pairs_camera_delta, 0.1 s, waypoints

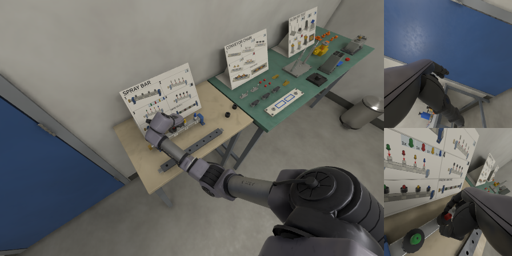R -100 0 864, 1 56 83, 38 -77 52, 19, tips 15 23 124, 23 70 125, 5 44 73, -11 40 65, -27 38 58. L -500 541 511, -66 56 50, 66 75 3, 96, tips 15 12 123, 26 -105 124, 5 -106 125, -16 -106 122, -40 -102 103. Base. Head -53 56. Camera 1655, 0 -56 -83

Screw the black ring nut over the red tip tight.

R: position x=+0 y=-1 z=+0 rotation rx=-0.1 ry=-8.6 rz=-11.8 grip=+1 thumb thumb_x=-1 thumb_y=-2 thumb_z=+0 index index_x=+0 index_y=+0 index_z=+0 middle middle_x=+0 middle_y=+0 middle_z=+0 ring ring_x=+0 ring_y=+0 ring_z=+1 little little_x=+0 little_y=+0 little_z=+1 | L: position x=+0 y=+0 z=+0 rotation rx=+0.0 ry=-0.1 rz=+0.0 | base forward=+0 left=+0 turn_left=+0.0
